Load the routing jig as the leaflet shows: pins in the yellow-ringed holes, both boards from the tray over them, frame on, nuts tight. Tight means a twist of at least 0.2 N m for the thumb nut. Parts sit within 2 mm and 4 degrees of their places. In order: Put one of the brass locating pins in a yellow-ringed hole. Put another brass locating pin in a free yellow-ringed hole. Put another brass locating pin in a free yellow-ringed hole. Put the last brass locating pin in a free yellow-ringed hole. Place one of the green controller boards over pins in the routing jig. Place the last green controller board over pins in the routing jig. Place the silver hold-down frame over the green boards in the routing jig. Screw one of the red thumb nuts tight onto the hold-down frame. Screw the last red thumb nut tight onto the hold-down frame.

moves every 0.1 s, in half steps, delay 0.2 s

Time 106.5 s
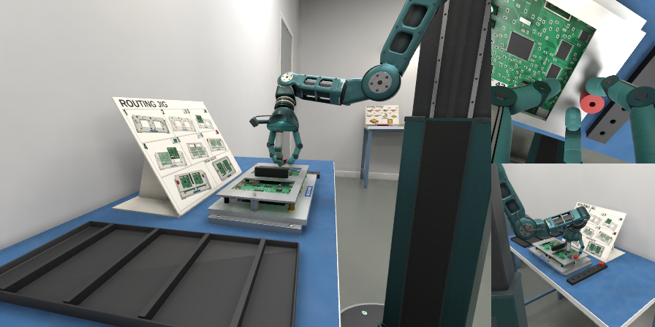C511 R529538449499600501534500594034t500476652i525514654m479512653e591483431

R517502537499490497500i493496498
R475498522500488500500
R445498513500488500500i499500499
R432498515502490501500t500503499i501500500
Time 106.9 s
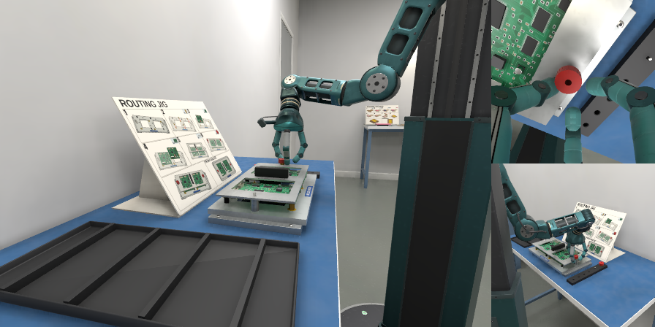C511 R533538456500600499527501596033t500473653i520512652m479512652e590482434

R450500516t500507498
R479500511
Rt500501500
hold
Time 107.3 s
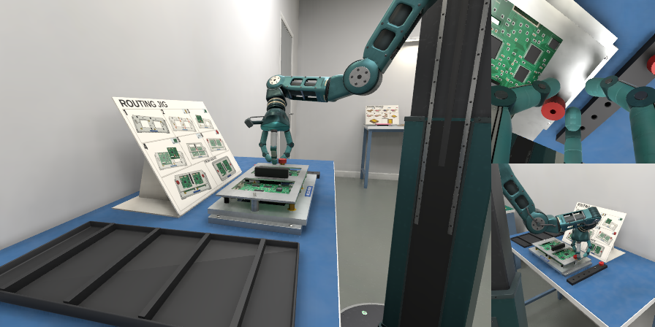C511 R523539459501600500522500598031t500476652i521512652m479512652e582478438

hold
hold
hold
R496504502
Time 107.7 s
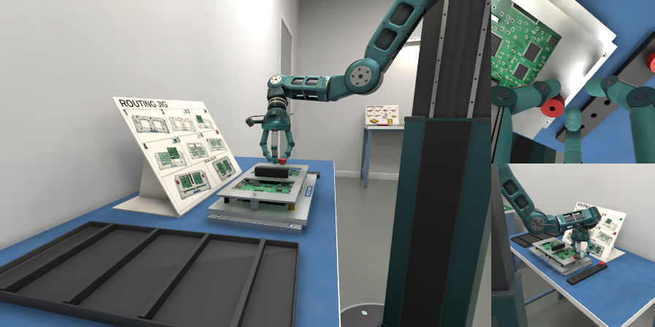C511 R524538458500600500522500597031t500476652i521512652m479512652e582478438

hold
hold
hold
hold
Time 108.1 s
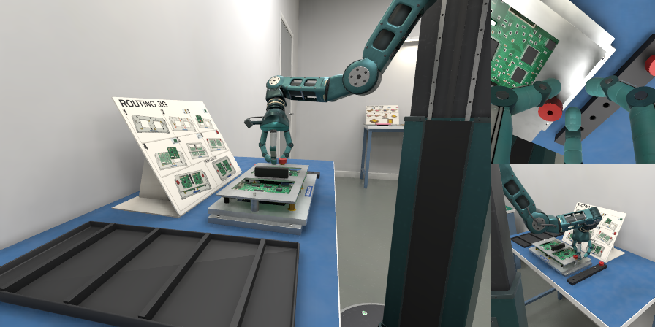C511 R523538458500600500522500597031t500476652i521512652m479512652e582478438

R505500477
R513500456500498500500
R519500443
R522502438m504498499
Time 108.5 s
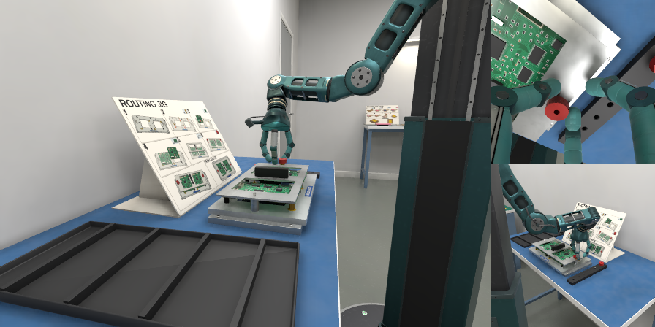C511 R524538455500600501522499598034t500476652i521512652m475514653e584480436

R525502471m507496498
R532502513
R538500542m501499500
R539502550
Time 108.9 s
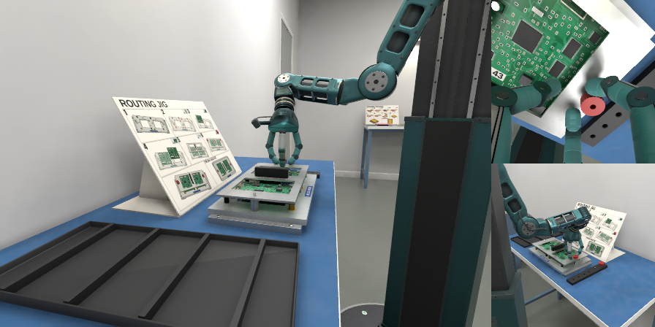C511 R529538449499600500521500598033t500476652i524514653m479512652e589483432

R512502538i493496498
R473500521
R446498511i499499500
R435498509
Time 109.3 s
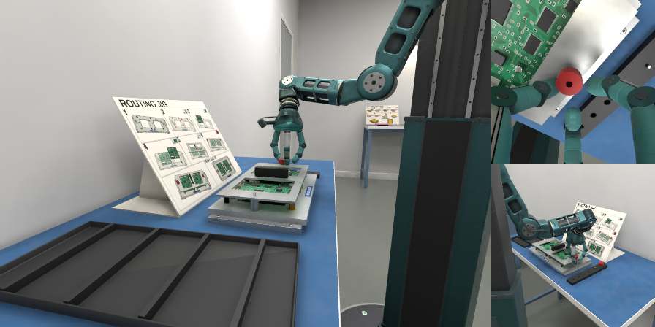C511 R532539456501600499521501598033t500473653i521512652m479512652e588482435

R460500492t500507498
R495502466
R516500447t500501500
R523500439t500499500
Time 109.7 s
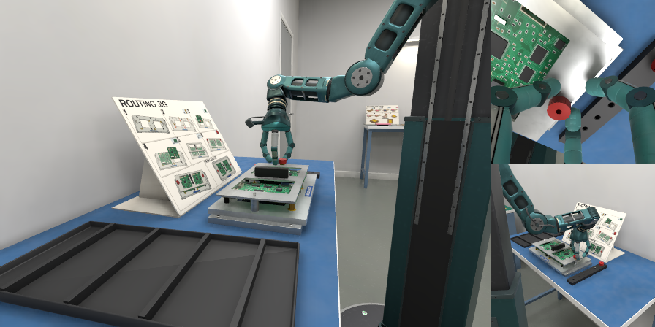C511 R524538455500600501522499598034t500477652i521512653m475514653e584480436

R517500476499494502500m508495498
R510502525500488500500
R505502538500490500500m501499500
R501502524
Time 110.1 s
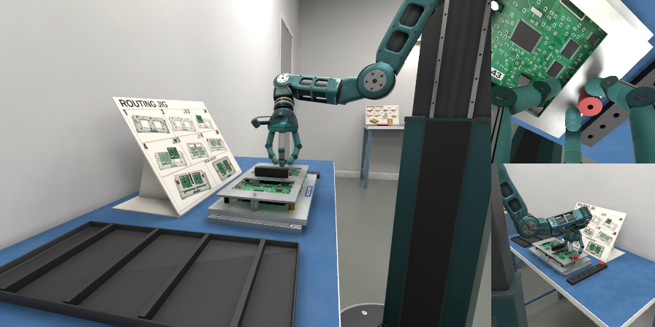C511 R528538450500600500517500599031t500476652i521512653m480512652e587481434

R502500508500498500500
hold
hold
hold
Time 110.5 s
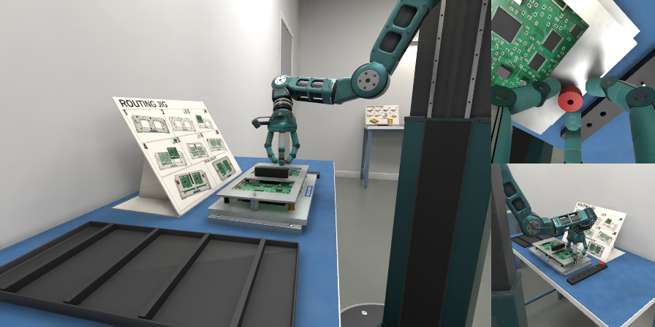C511 R528539454500600500515500599031t500476652i521512653m479512653e586481435

R498500499
Rt500504500i495497500m505497500
hold
Rt500504500i495497500m505497500
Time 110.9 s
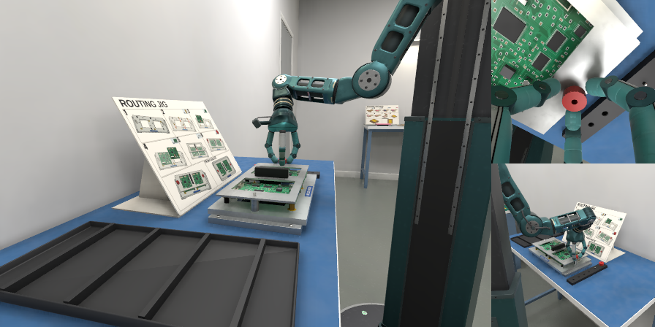C511 R528538453500600500515500599030t500476652i520512653m480511653e586481434

Rt500504500i495497499m500500499
Rt500505500i499499499
Rt500501500i497498499m503498499
Rt500511494i482490490m519489490
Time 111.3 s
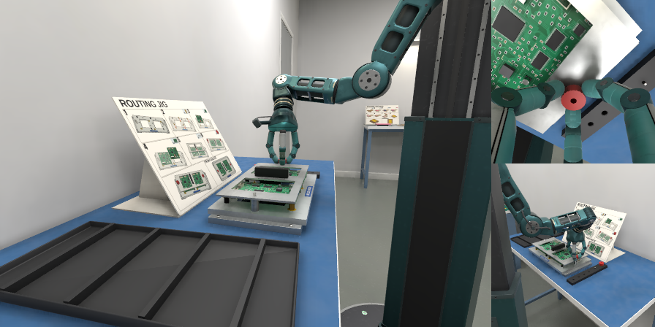C511 R528538453500600500515500599023t500481653i517510653m481511653e586481435

Rt500523486i468482477m533481477
Rt500524485i467481475m534481475
Rt500521488i471483479m530483479
R500500500500522500500
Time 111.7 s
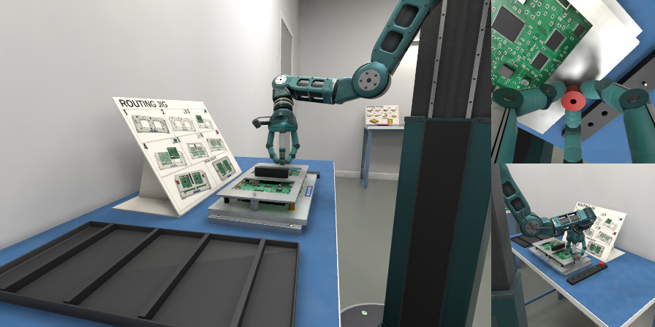C511 R528539453500600500515500599019t500483651i515509652m484509652e586481435

R500500500500562500500
R500498500500590500500
R500498500500600500500t500522487i469483477m532482477
R501500498500604500500t500525485i466481473m535480473
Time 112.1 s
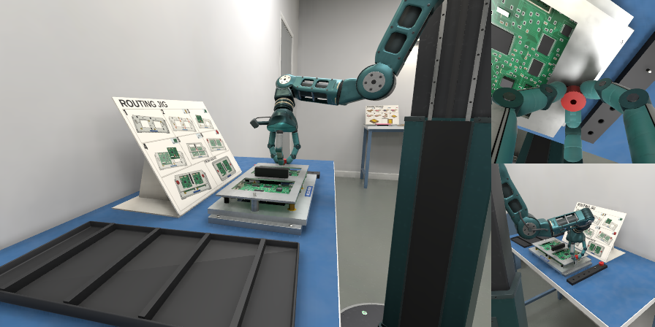C511 R528539454501600500549499587019t500483651i515509652m484509652e591483432

R501500498501604503500t500528482i463479469m538479469
R501498498501602503500t500529481i462478467m539478467
R501498498502602501500
R499498497502582501500
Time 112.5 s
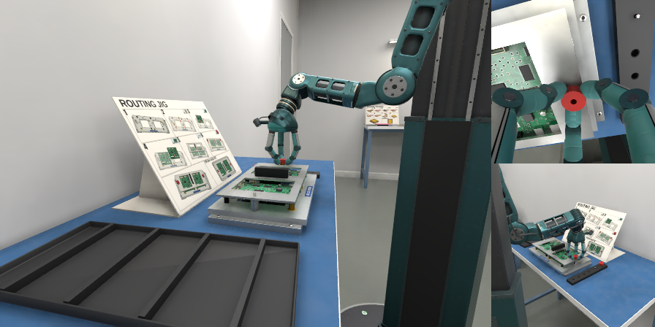C511 R528539454500600500595500532018t500483651i515509652m484509652e601487424

R499498497502542501500
hold
R499498497500502500500
hold
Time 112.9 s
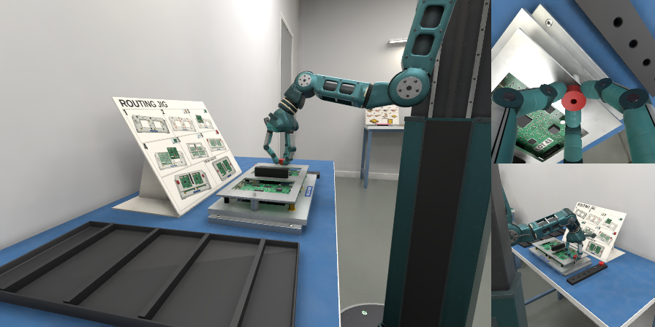C511 R528539454500600500600500496018t500483651i515509652m484509652e604487422

hold
R499498497500524500500
R499498497500544500500
R499498497500534500500
R499498497500514500500
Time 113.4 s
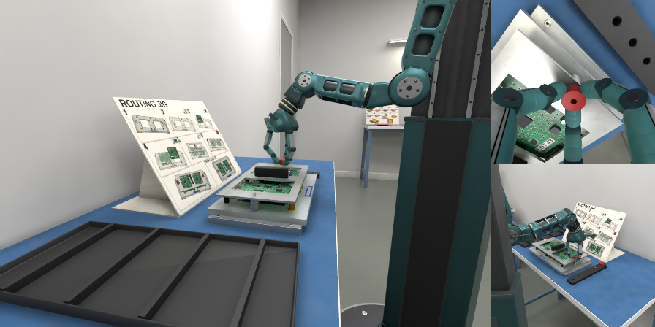C511 R528539454500600500599500485018t500483651i515509652m484509652e605487421

hold
hold
Rt500523487i469483477m531483478
Rt500508496i488493494m512494494
Rt500499500i500500501m500500501
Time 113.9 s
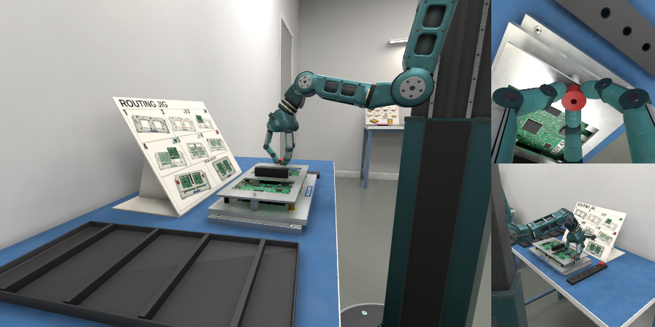C511 R528539454500600500597500475019t500483651i516509652m484509652e605487421

Rt500499500i501500500m499500500
Rt500499500i501500500m499501500
Rt500498500i501500499m499501499
Rt500497500i501501499m498501499
hold
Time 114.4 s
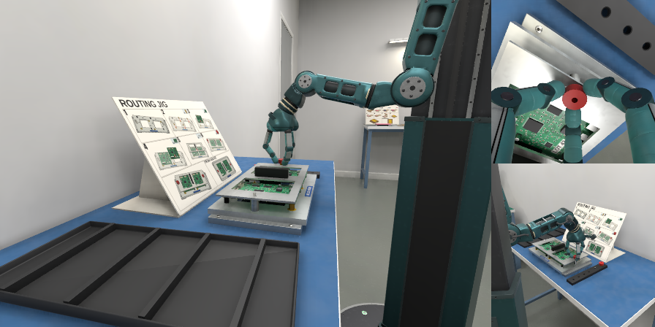C511 R528538453500600500597500475025t500480652i519511653m482510653e605487421

Rt500500499i501500499
hold
R500500500500494500500
R502500501500462500500
R502500501500426500500m499501500
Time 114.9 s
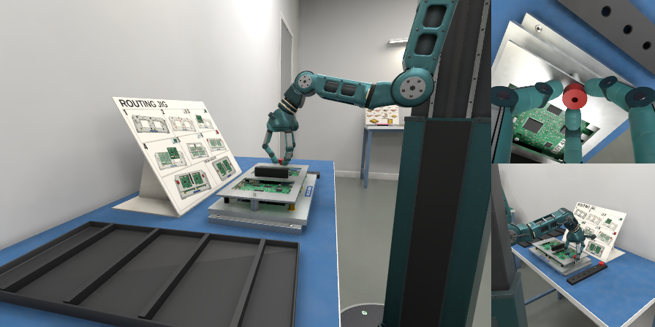C511 R528538453500600500597500475028t500479651i520512652m481511652e605487421

R499500502500408500500t500498501i501501500
R499500502500404500500
R499500502500402500500
R497498501499408502500
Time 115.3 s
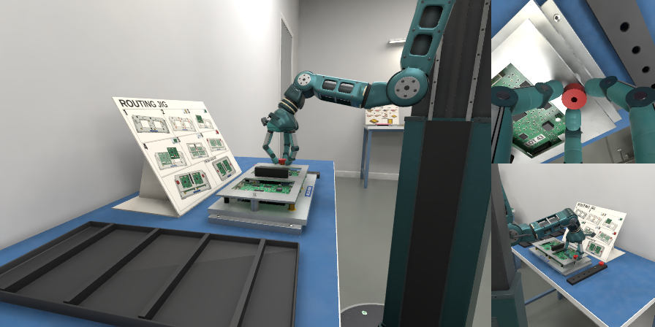C511 R529539453500600500597499526029t500478651i520512652m480512652e601487424

R497498501499442502500t500499500
R500500500500478500500
Rt500498500
hold
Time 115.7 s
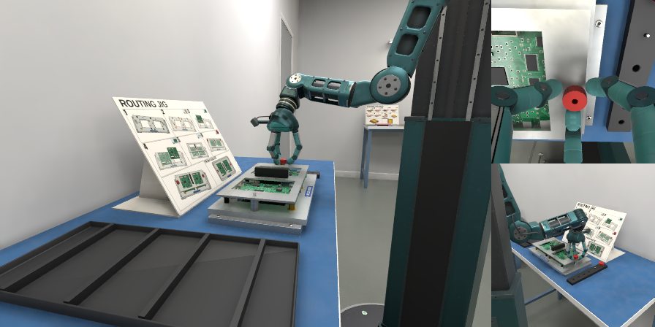C511 R528539453499600500571500570031t500477652i521512652m479512652e596485429

Rt500499500
Rt500500501
R501500503
R502498504
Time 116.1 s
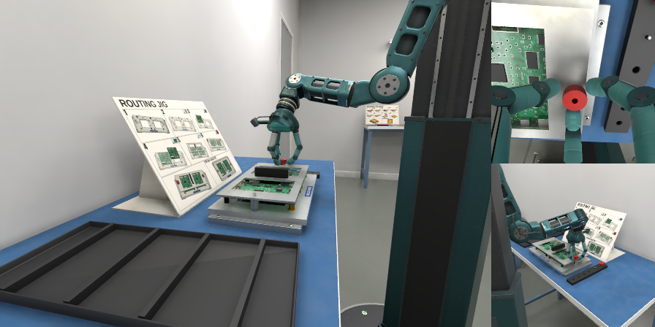C511 R528539453500600500571500571032t500476652i521512652m479512652e596485429

hold
hold
hold
Rt500505500i496498500m503498500
